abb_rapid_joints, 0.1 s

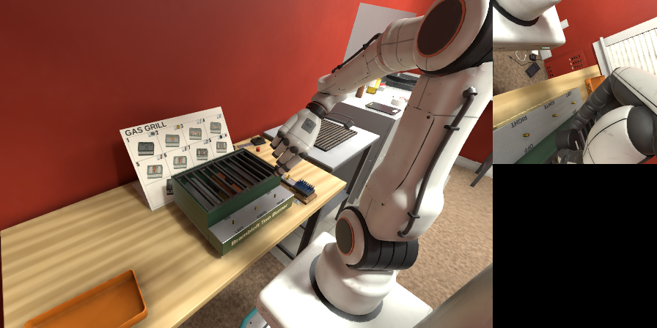R joints 42 -2 122 -111 -110 39, 383 -106 986, 39 19 -90, -45 89 0, 13, tips 21 43 177, 22 92 178, 9 64 89, -14 61 80, -31 60 73. Torso joints 459. Base. Camera 37 399 1401, 58 -58 -57, -67 -74 7
MoveAbsJ [41.6,-2.0,122.3,-111.4,-110.0,39.3], vmax, fine, tool0;
g_MoveTo 13.5;
Set_thumb [21.5,43.4,176.6];
Set_index [22.4,92.0,178.0];
Set_middle [9.4,64.2,89.0];
Set_ring [-14.3,61.4,79.8];
Set_little [-31.1,59.5,72.5];
Set_torso [459.0];
Set_base [0.0,0.0,0.0];

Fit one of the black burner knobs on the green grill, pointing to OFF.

MoveAbsJ [40.6,0.2,125.9,-114.9,-105.2,32.9], vmax, fine, tool0;
g_MoveTo 0.0;
Set_thumb [23.4,61.8,171.6];
Set_index [24.7,74.0,172.9];
Set_middle [9.5,64.2,88.9];
Set_ring [-14.5,61.8,79.5];
Set_little [-30.4,59.5,72.5];
